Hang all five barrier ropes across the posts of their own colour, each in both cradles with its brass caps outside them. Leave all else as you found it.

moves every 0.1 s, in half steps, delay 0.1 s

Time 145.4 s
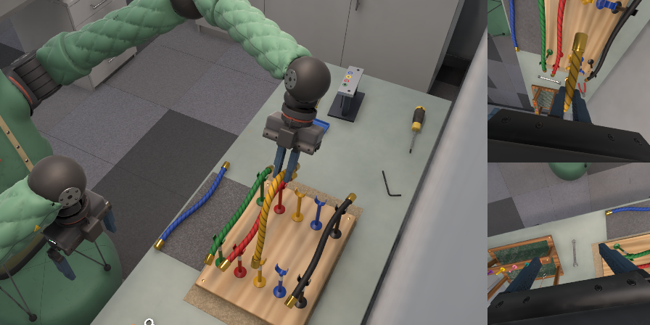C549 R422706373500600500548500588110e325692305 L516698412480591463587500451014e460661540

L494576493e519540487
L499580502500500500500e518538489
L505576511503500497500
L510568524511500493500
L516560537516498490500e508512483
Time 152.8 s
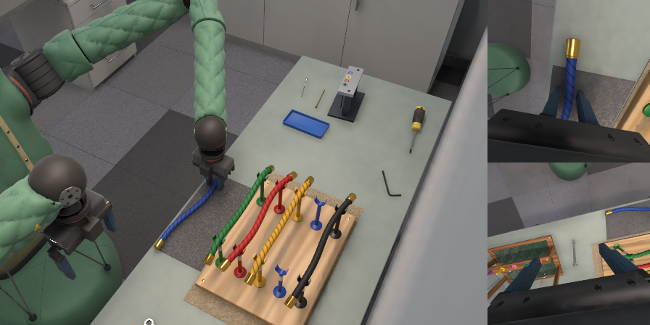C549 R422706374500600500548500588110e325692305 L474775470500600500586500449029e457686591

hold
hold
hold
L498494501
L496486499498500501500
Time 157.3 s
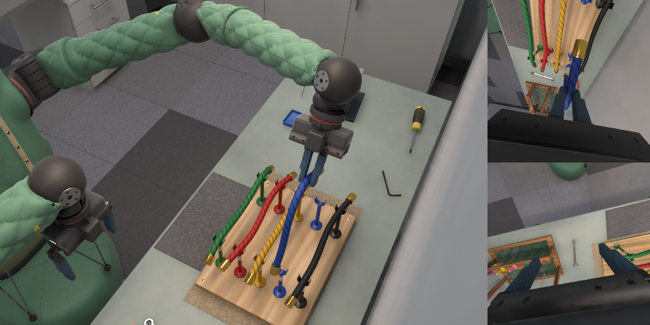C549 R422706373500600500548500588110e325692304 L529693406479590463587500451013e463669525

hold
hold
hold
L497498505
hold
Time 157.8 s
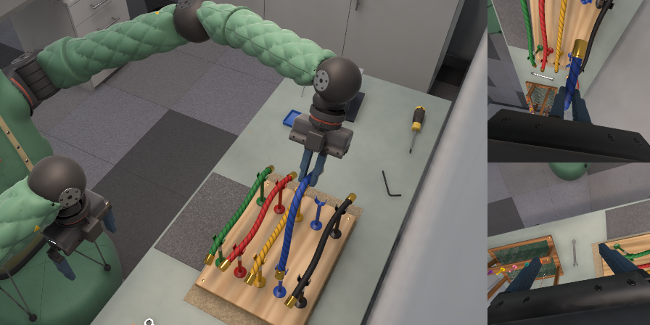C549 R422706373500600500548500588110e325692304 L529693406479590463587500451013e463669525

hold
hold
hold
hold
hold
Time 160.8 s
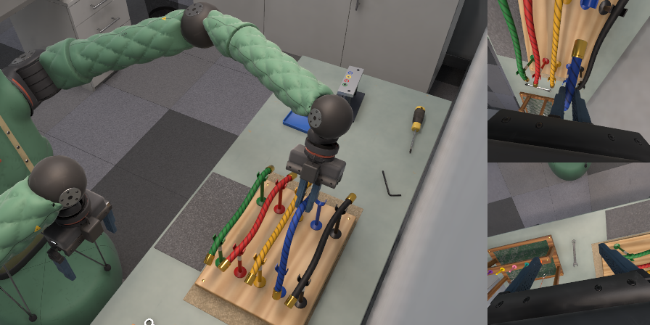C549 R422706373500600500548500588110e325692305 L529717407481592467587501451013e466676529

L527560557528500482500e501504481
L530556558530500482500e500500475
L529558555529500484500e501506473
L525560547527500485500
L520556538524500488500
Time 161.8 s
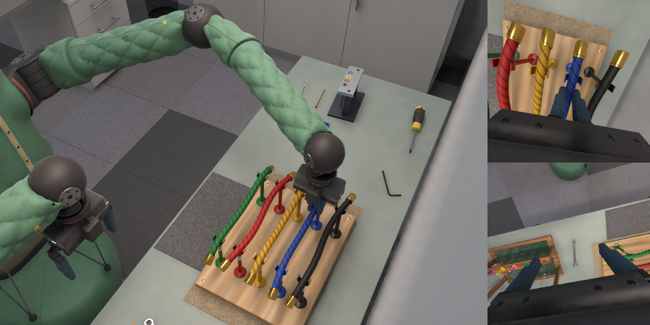C549 R422706373500600500548500588110e325692304 L540746427502600504587501451013e467676529

hold
hold
hold
hold
hold
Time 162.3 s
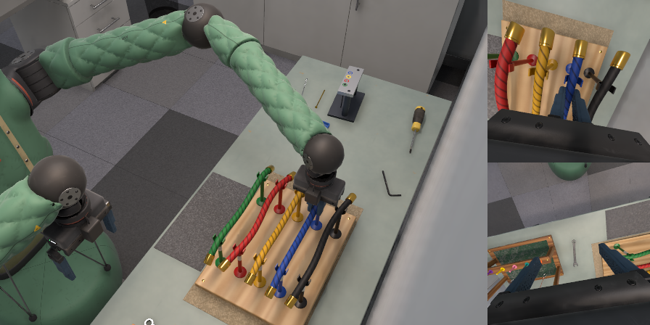C549 R422706373500600500548500588110e325692304 L540746427502600504587500451013e467677529

hold
hold
hold
hold
hold
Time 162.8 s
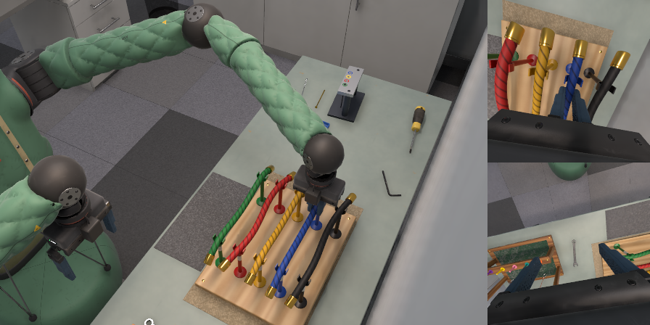C549 R422706373500600500548500588110e325692304 L540746427502600504587500451013e467677529

hold
L499498502500500500515
hold
hold
L498498501
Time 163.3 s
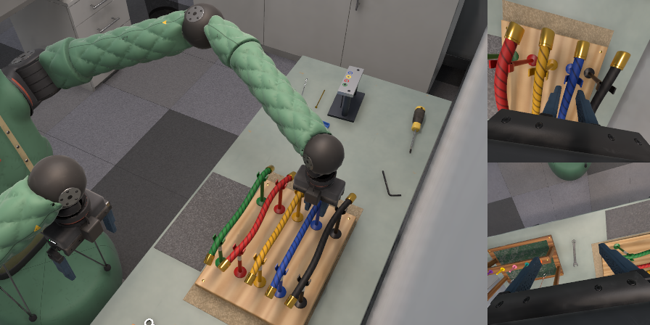C549 R422706373500600500548500588110e325692304 L540746427502600504587500451028e467677529

hold
L498490501
L499478502
L497458503
L497436503500500500540e493488475
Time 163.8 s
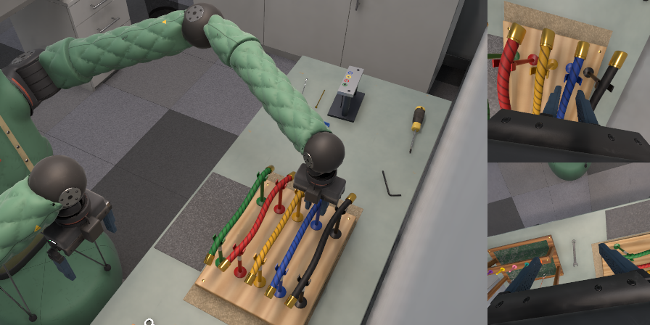C549 R422706373500600500548500588110e325692304 L540744427502600504587500451028e467676529

L493416504500500500540e490480478
L484404508500500500540e488474487
L469408516498500501540e489474505
L455412526496500501533e488472524
L448424530497500503500e488476532
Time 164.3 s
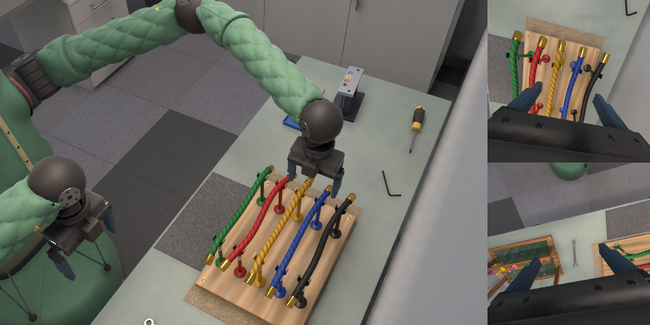C549 R422706373500600500548500588110e325692304 L536722429502600503587500451107e463667532

L446436531497500503500e491480529
L459454523497500503500e495490520
L471468516e498496507
L484484508
hold
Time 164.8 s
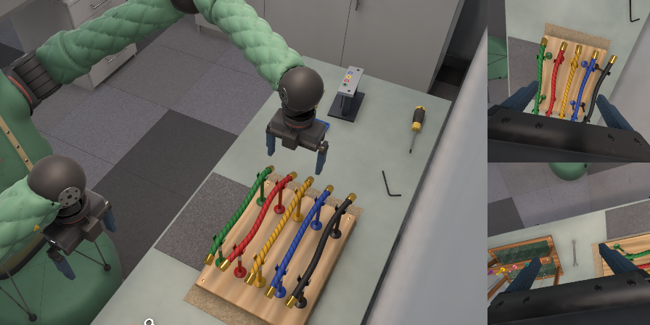C549 R422706373500600500548500588110e325692304 L525709435500600501587500451110e459660543

hold
hold
hold
hold
hold
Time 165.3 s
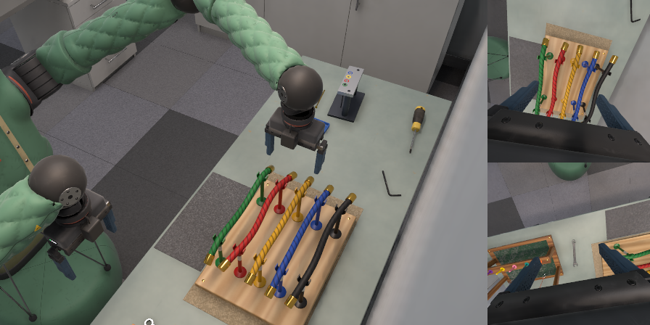C549 R422706373500600500548500588110e325692305 L525709435500600501587500451110e459659544

L499496502
hold
hold
hold
hold
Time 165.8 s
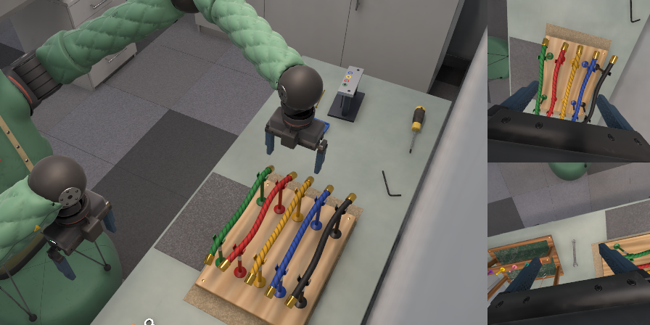C549 R422706373500600500548500588110e325692305 L525709435500600501587500451110e459659544

done
